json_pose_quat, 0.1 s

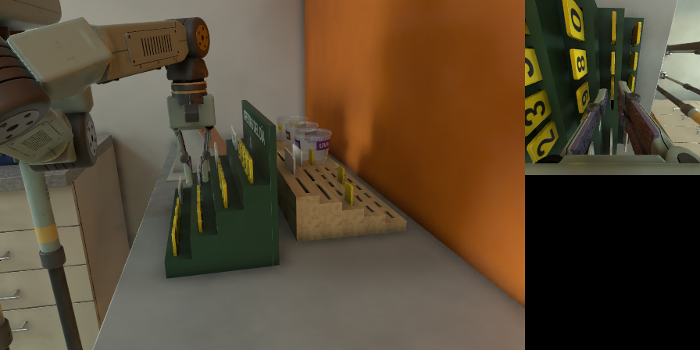R 473 -34 143, 0 0 -100, -100 -3 0, 16. Base. Camera 504 -763 359, 13 95 -30, 99 -14 -4
{"arm": {"position": [0.473, -0.034, 0.143], "rotation": [0.000, 0.719, -0.695, 0.002], "gripper": 0.016}, "base": [0.000, 0.000, 0.000]}

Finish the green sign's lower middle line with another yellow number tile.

{"arm": {"position": [0.479, -0.057, 0.178], "rotation": [0.000, 0.772, -0.636, 0.002]}}
